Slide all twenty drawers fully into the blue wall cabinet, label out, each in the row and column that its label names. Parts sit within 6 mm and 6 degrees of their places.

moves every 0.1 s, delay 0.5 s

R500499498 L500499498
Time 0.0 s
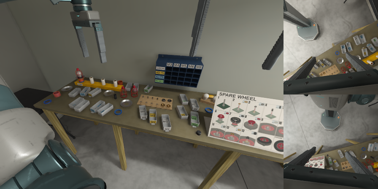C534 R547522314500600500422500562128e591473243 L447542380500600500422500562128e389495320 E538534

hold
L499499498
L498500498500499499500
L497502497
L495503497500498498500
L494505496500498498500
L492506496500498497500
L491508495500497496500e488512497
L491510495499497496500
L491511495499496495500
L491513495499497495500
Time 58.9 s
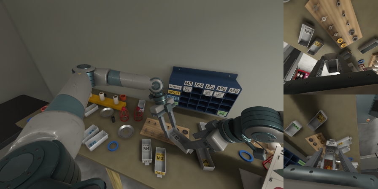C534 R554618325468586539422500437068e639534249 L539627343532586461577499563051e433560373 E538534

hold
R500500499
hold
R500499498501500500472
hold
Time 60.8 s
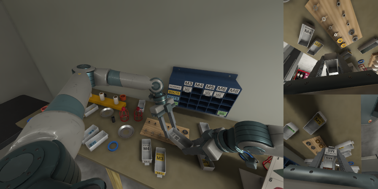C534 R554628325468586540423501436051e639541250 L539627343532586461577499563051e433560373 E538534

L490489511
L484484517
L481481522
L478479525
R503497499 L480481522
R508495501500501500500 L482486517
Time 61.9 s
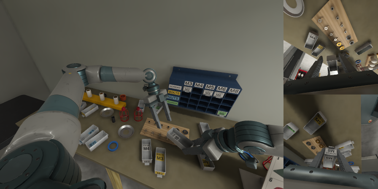C534 R554627325468586540423501437051e640541250 L530619353533586461577499563068e424558371 E538534

R573462518504543501500e508484474 L425501525500481500500
R573462523505545501500e503484484 L424503524500478501500
R573462528505544500500 L425504524500477501500
R570465532504538500500 L425505524500476501500
R565469535503531499500 L424505524500475501500
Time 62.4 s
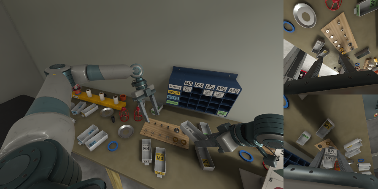C534 R571619329477585547411500455051e643536241 L512617362535586463573500568068e410557365 E538534

R555476534502521499500 L423506523500474501500
R543483531502512499500 L423506522500474501500
R530489526 L423506522500473500500e463505445
R519494520 L423506523501473500500e468507448
R510496513 L422507523501472500500
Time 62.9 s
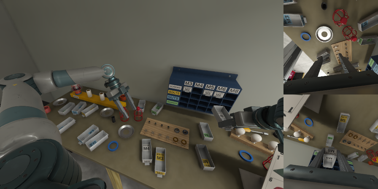C534 R601604340508582556401500514051e645530235 L481619373544586476548500588068e382559346 E538534

R504498506 L422508523500472501500
L421509522500471501500
L421508522500471501500
L421508522500470501500e488502468
L421508523500470501500e490502471
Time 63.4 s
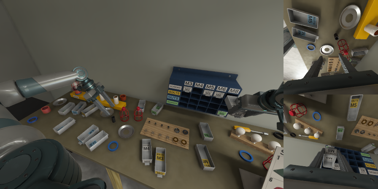C534 R616598352516581556404500528051e643529239 L449622383550586494511500599068e364561322 E538534

L421510522500469500500e492502475
L420511523500469500500e494501479
L420512522500469501500e496502485
L419512523500468501500
L420513523501467501500
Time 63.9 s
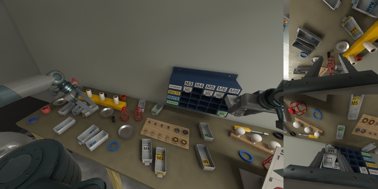C534 R617598354517581556404500528051e643529240 L417626393548586515470501595068e355562304 E538534

L420514523501466501500
L422516522501467501500
L426518520500468501500
L435519518500472501500
L447521515500478501500
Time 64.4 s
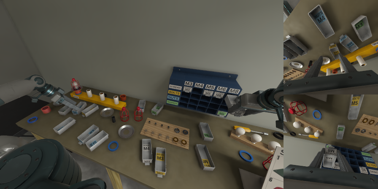C534 R617598354517581556404500528051e643529240 L383631403537587533431501573068e353563296 E538534

L463519510500486501500
L479516506
L490511503501497501500
hold
hold
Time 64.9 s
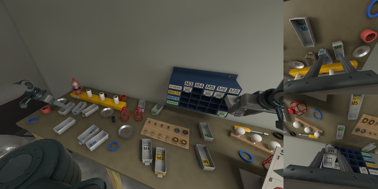C534 R617599354517581556404500528051e643529240 L353639411519587546407501536068e353563297 E538534

hold
L501499498500500500500
hold
hold
L500498499
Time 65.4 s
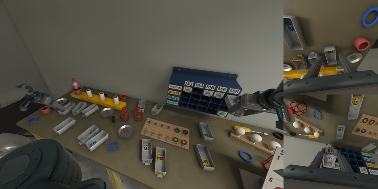C534 R617599353517581556404500528051e643529240 L345645414514587548404500527068e355565301 E538534

R501499499 L500502499
R502500500501499500500 L500510499
R503501501 L500519498
R504502502501499500500 L500526498
R505502503 L500526499
R506502503 L500522499
R505501504 L500514499
R503499505499501500500 L501508498
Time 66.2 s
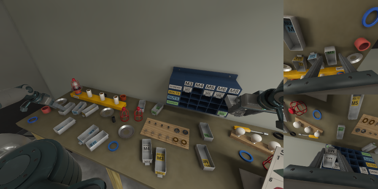C534 R617599354516581556404500528051e643529240 L345646414514587548404500527068e355565301 E538534

R502496509496503501500 L500503498500500500472
R500492515493506502500
R502491524492507503500 L500499499
R506492533494507502500e474496539
R511494538496504501500e475502537
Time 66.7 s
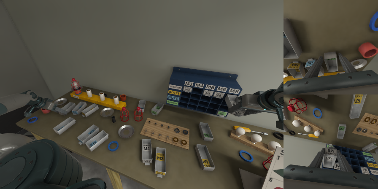C534 R619600355516580557404500527051e643531240 L345656414514587548404500527068e356569304 E538534

R514496539
R513498534
R510499525
R507499515
hold
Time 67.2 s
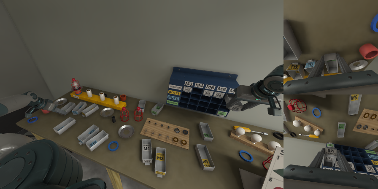C534 R620597363517586549406500533051e637529250 L345657414514587548404500527051e356570304 E538534

R501499501501500500500
hold
R500499498
hold
R500499498500500500510
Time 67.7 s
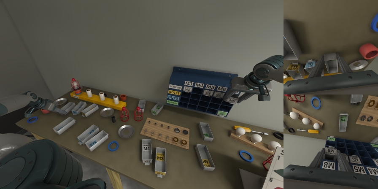C534 R625597377518587547406500535051e630532261 L345657414514587548404500527051e356569303 E538534

R500499498500500500509
hold
hold
L500498499
R498499492 L501492499
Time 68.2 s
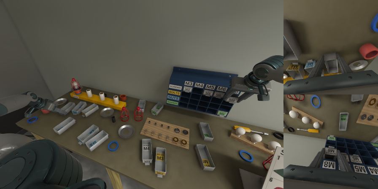C534 R625597377518586547406500535053e630532261 L345657414514587548404500527051e356569303 E538534

R495499485 L502484498
R493498480500501501500 L508470495
R491498480 L516458491
R487499487 L529449485e491476476
R485500496e495496504 L542447480e491474470
R489500507500500500500 L553450475e492475467
R496499515 L560455472501502499500
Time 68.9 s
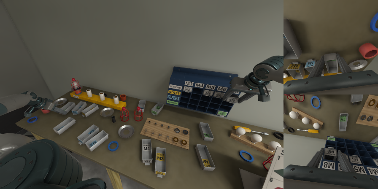C534 R624597375518586547406500535060e632531258 L345655413514587548404500527051e355567302 E538534

R503500519 L565462469500505499500
R506500520 L569468467500510499500
R508498517 L572472466500515499500
R505499512501500500508 L573476465500521499500e499494488
R501499501 L575479464500526499500e499500492
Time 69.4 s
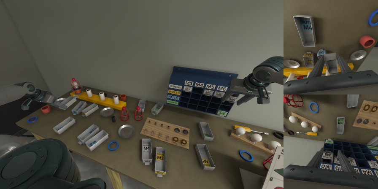C534 R620597372518586547407500536060e631529258 L357637408513587548404500526051e352558293 E538534

R494499489 L577482464500530499500e500504500
R484499475500499500500 L579485466500533499500e501506509
R473501462500497500500 L580488467500535499500e502508517
R460502451500491500500 L580491468499537499500e504509528
R448503445500484500500 L580492470500538499500e507509537
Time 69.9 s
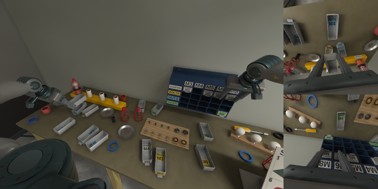C534 R621597380517587547407500536061e627532264 L385624395519587546408499540051e351551283 E538534

R440505443500477500500 L581495472500539499500e509509545
R435507444499472500500 L581497473500539500500e514510555
R433508446499469500500 L581499475500539500500
R431510447499466501500 L580499476500538500500
R430512448499464501500 L579501477500537499500
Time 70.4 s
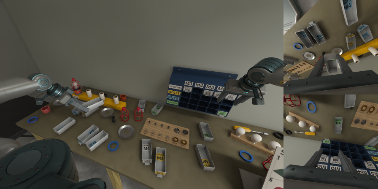C534 R612598368516586549405500531068e633527255 L420618381539587530440500580051e351553288 E538534

R429514448499463501500e507511493 L579502477500536499500
R431516451499463500500e504512499 L579503477500535499500
R435519455499464500500e501513505 L578505477500533500500
R446522463499469501500 L577505477500532500500
R459524472499476501500 L576506477500530500500
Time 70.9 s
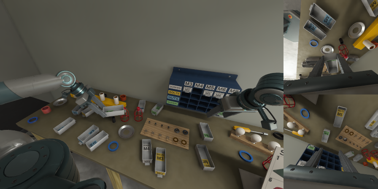C534 R588601348498586551400501496068e639527246 L450618372549587507486500599051e357556307 E538534

R475521482500485501500 L576507476500529499500
R486517490 L575508476500527499500
R494510494 L575508474500524499500e579509554
L573509474501521500500
L570509473501517500500
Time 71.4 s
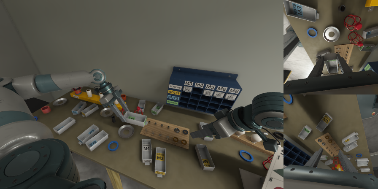C534 R561608329474587543415501448068e641531245 L483619363546587482535500594051e375559338 E538534

L565509474501514499500
L555508477500509499500
L545506480500505499500
L532504485e535504509
L521502489500501499500e523500506
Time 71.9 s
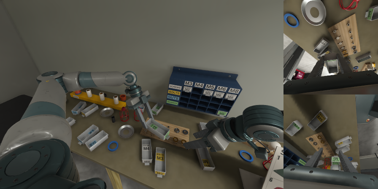C534 R554615325468586539422500437068e640537247 L517623352535587465570501572051e412564366 E538534

L511501494e513500503
L505500496
hold
hold
hold
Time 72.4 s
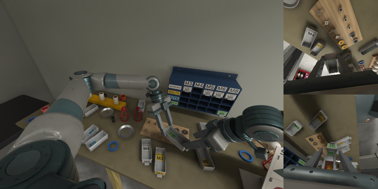C534 R553615325468586539422500437068e640537247 L536627344531587461577500563051e430567372 E538534

R500507501
R500515502500499499500
R499525502
R500529500
R500526499e501517505
R500519498
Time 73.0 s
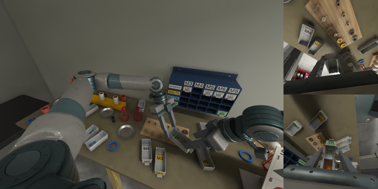C534 R554615325468586539422500437068e640537247 L539627343532586461578500563051e432567373 E538534

R499511498
R499506498
hold
hold
hold
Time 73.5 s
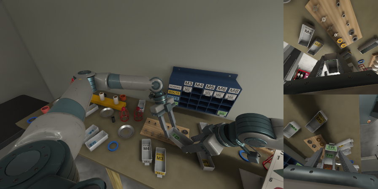C534 R554624326469587538423500436068e640543250 L539627343532586461578500563051e432567372 E538534

R500499498500500500472
hold
hold
hold
hold
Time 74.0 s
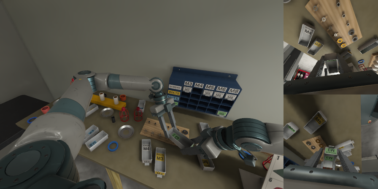C534 R553627326469587539423500436068e640545251 L539627343532586461578500563051e432567373 E538534

hold
L500499499500500500517
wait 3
L498498500
L495495504
L490490510
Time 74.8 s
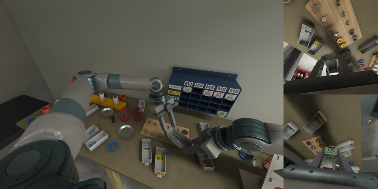C534 R553627326469587538423500436051e640545251 L539627343532586461578500563058e432567373 E538534

L485484518
L481480523
L479478525
R502499502500501500500 L480480522
R504499509501502500500 L482484519
R507500521501509501500 L477488517501499501500
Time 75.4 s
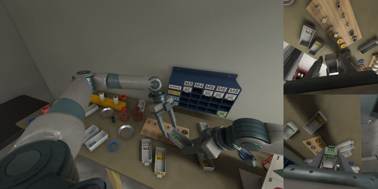C534 R553627326469587538423500436051e640545251 L537626345532586461578500563068e431567372 E538534

R509502536502520501500 L465489519501497501500
R510504550503533502500e484522527 L448491522500487501500
R509505562505545502500e473530540 L433492524500472500500
R509504569507551501500 L426496522500457500500
R508503574508553500500 L426498519500447500500
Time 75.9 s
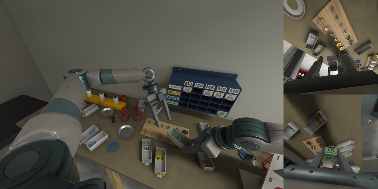C534 R554627327469587539422500437051e640545251 L529619354532586461578500563068e424564370 E538534

R509502570507547500500 L430500516500443500500
R510501561506536500500 L434501515500442500500
R511500547504524500500 L437502514500442500500
R510500532 L440502512500442500500
R507499518 L441502511500442500500e461496446
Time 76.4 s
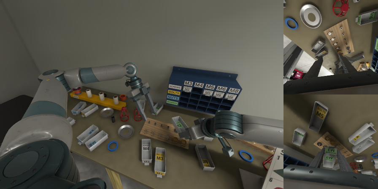C534 R558629347488585552402500478051e632552263 L508615364540587471559500581068e399561359 E538534

R504499508 L441503511500442500500e471498455
L441504511500442499500e480501464
L442505512500441499500e487500476
L442505511500441500500e493499488
L443505511500441500500e501501501
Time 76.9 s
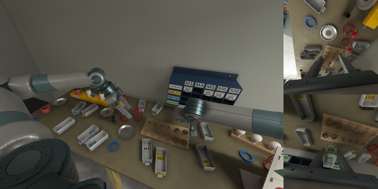C534 R562630371515581556404500526051e616558279 L481616371549587510480500598068e370558331 E538534

L444505510500441500500e505501510
L445506510500441500500e509502518
L445506510500441500500e512502523
L445507510500441500500e514503525
L446507509500441500500
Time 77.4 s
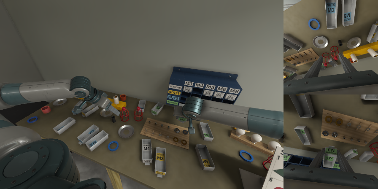C534 R563630374516581556404500527051e615559280 L454619377521587545410500543068e361557316 E538534

L446508508500441501500
L447508508499441501500
L448509508499441501500
L449510508500441500500
L450510507500441500500
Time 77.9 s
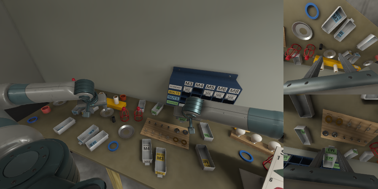C534 R563630374516581556404500527051e614559280 L433622381485587547405501469068e363558321 E538534

L450511507500441500500
L450511507500442501500
L451513507500442501500
L452515507501442501500
L455517507501444501500
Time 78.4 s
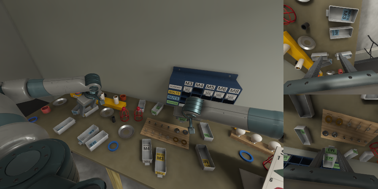C534 R563630374516581556404500527051e614559280 L411626385455587519461500408068e368558329 E538534

L457518506501448501500
L463521505501457500500
L469525504501467500500
L477525503501478500500
L486522502
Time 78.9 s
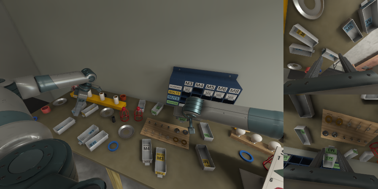C534 R563630374516581556404500527051e614559280 L390631388456587477544499410068e372559334 E538534

L493514500
L498507499
hold
hold
hold
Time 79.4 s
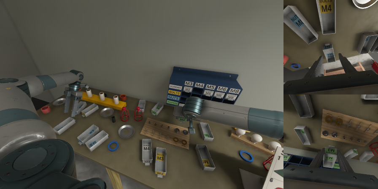C534 R563630374516581556404500527051e615559280 L375641391476586456587499451068e376561339 E538534

R501499501 L500506499501500501500
R503499503 L500515499
R504500504 L500524499
R505501504 L500528499
R505502504 L501525499
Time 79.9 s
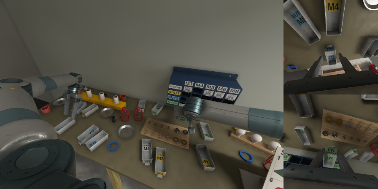C534 R563630374516581556404500527051e615559280 L373645391478587455589499454068e377562340 E538534

R505502504 L500519498
R505500505500501500500 L501511498
R503497507498502500500 L501505498500500500472
R501493512495505501500
R501491519492507502500 L500499499
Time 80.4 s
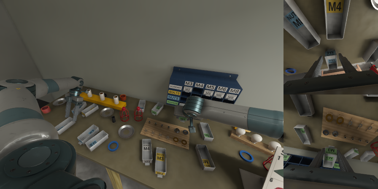C534 R564631376516581556404500527051e614559280 L373654391477587456589500454068e379564342 E538534

R504491528493507502500
R509492534495505502500
R512495537
R513497536
R511498528
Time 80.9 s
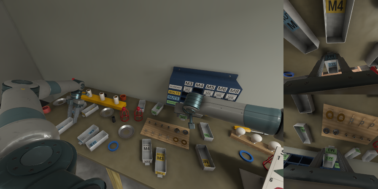C534 R565630380517583553405500530051e612559282 L373657391477587456589500454051e380565343 E538534

R508498519
R505498510
hold
hold
hold
